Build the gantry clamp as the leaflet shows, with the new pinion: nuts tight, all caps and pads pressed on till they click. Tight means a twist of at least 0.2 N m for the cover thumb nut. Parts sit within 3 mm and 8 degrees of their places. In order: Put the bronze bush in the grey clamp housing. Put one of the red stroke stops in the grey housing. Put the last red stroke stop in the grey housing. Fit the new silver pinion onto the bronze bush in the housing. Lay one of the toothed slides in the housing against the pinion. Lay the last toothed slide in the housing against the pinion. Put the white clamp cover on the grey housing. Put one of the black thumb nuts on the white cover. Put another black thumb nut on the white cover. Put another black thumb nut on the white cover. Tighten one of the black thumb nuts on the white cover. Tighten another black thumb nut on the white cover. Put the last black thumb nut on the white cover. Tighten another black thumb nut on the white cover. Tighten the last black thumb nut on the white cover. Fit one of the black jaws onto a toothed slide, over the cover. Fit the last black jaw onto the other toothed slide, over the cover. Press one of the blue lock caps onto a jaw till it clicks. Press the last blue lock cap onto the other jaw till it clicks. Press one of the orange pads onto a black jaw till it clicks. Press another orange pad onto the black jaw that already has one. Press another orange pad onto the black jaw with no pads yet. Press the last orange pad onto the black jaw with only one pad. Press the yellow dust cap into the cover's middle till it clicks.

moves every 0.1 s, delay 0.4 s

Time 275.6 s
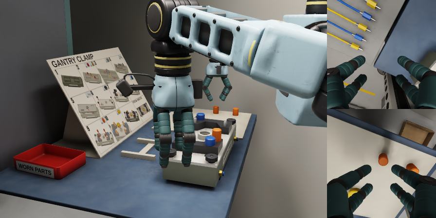C515 R553573567501600494600499501032t519476631i519524631m481524631r481476631e628516566 L503554385500600500489500599052t518534631i519466631m481466631r481534631e548513325

hold
hold
R501500499
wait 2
R502505499
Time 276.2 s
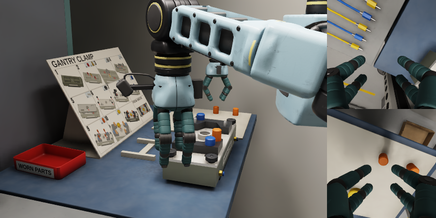C515 R552573567501600494600499500032t519476631i519524631m481524631r481476631e628516566 L503554385500600500489500599052t518534631i519466631m481466631r481534631e548513325

R504511499
R504519499
R505524499499500501500
R503524500
R503520500t500505500i500496500m500495500r500505500
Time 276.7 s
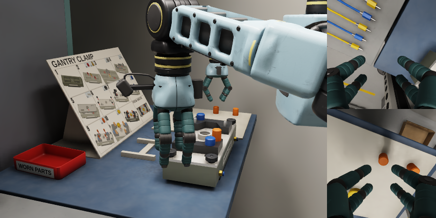C515 R553574566501600494600499500032t519476631i519524631m481524631r481476631e628516566 L503554385500600500489500599052t518534631i519466631m481466631r481534631e548513325

R502512500
Rt500505500i500496500m500495500r500505500
R501501499t500505500i500496500m500495500r500505500
Ri500496500
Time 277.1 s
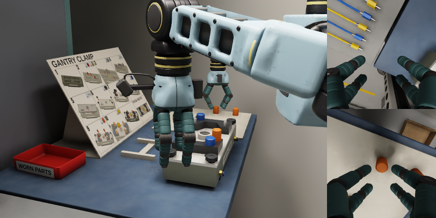C515 R554582566500600493600500501032t519476631i519524631m481524631r481476631e629515566 L503554385500600500489500599052t518534631i519466631m481466631r481534631e548513325

Rt500502499m500497499r500503499
Rt500507497i500489496m500489496r500511496
Rt500512495i500482493m500483493r500517493
R500498500t500514494i500479490m500481491r500519491
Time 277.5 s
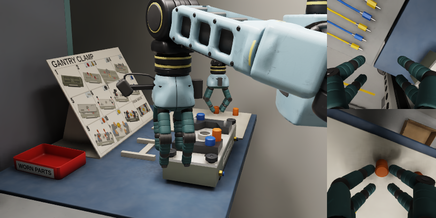C515 R554584566500600493600500501020t519483631i519519631m481517631r481482631e629515566 L503554385500600500489500599052t518534631i519466631m481466631r481534631e548513325

R500491499t500523489i500466481m500475484r500525484
R499483495t500529483i500458470m500469476r500531476
R493476482e495502502
R485471467t500529483i500457469m500469475r500531475e485504506
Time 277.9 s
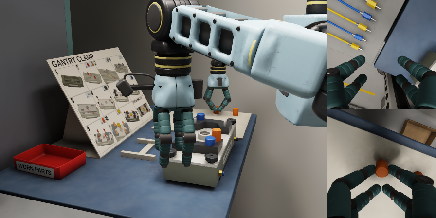C515 R554584566500600493600500501017t519485630i519517630m481506627r481494627e629515566 L503554385500600500489500599052t518534631i519466631m481466631r481534631e548513325

R477473451500500499500
R472478441
R471482435500500499500
R472483432
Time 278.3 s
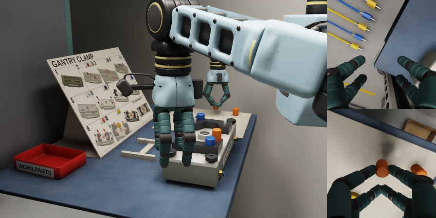C515 R552578563500600493600500500015t519486629i519517630m481505626r481495626e629515566 L503554385500600500489500599052t518534631i519466631m481466631r481534631e548513325

R474483431
R476483430499500499500
R478483430e427491498
R480483429
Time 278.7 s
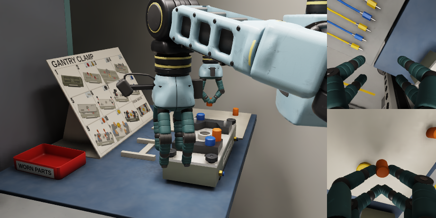C515 R542570543501600494600499500015t519486629i519517630m481505626r481495626e617515571 L503554385500600500489500599052t518534631i519466631m481466631r481534631e548513325

R482483428
R485484427
R486483426
R487484427498500499500e432484460
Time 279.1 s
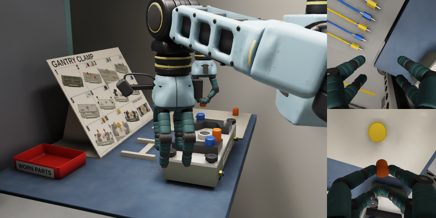C515 R533564520502600494600498500015t519486629i519517630m481505626r481495626e593514573 L503554385500600500489500599052t518534631i519466631m481466631r481534631e548513325

R488486429t500528484i500456468
R489491436
R493501454
R497510474
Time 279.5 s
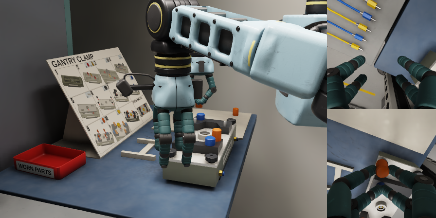C515 R527559495502600495600498500015t519486629i519517630m481505626r481495626e567509566 L503554385500600500489500599052t518534631i519466631m481466631r481534631e548513325

R500511490
R501507498
hold
hold
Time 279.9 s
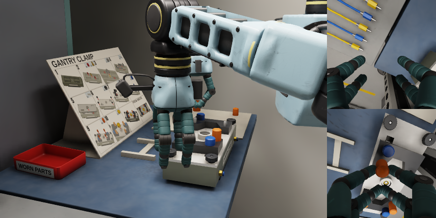C515 R524557475504600494600497500014t519486629i519517630m481505626r481495626e548505551 L503554385500600500489500599052t518534631i519466631m481466631r481534631e548513325

hold
hold
R500500501
R498501502499500500500
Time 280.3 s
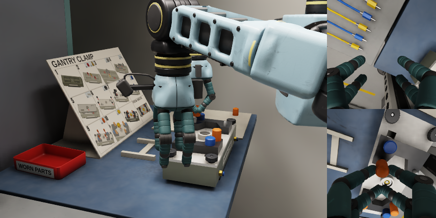C515 R523559474503600493600497500014t519486629i519517630m481505626r481495626e546506550 L503554385500600500489500599052t518534631i519466631m481466631r481534631e548513325

R498502502
R499504502
R500505501
R501506501
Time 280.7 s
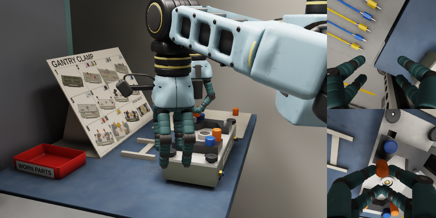C515 R523559473503600493600497500014t519486629i519517630m481505626r481495626e546506550 L503554385500600500489500599052t518534631i519466631m481466631r481534631e548513325

R501506501
R501506501
R501506501
R501506501
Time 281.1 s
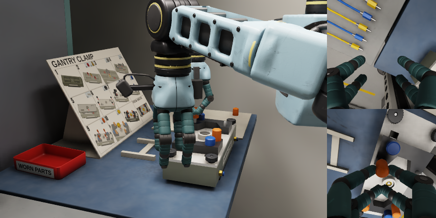C515 R522561474503600492600497500014t519486629i519517630m481505626r481495626e546507550 L503554385500600500489500599052t518534631i519466631m481466631r481534631e548513325

R501506500
R501506500i500456466
R501506500
R501507501
